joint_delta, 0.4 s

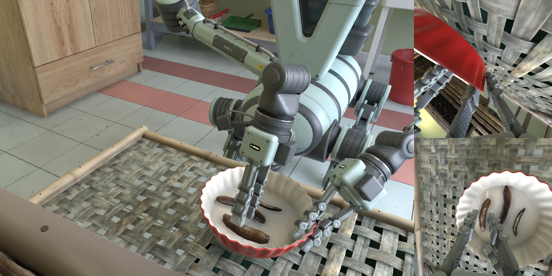R joints 65 2 -86 68 50 -84 -16, 610 69 455, 25 -10 -96, -96 8 -26, 26. L joints 9 48 -42 102 16 -20 82, 583 174 424, 76 -41 -51, -8 72 -69, 14. Torso joints 123. Camera 1060 247 896, -74 -43 -52, -51 86 2

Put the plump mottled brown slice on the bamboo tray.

R491496497480494516492500 L499504501499508513505486
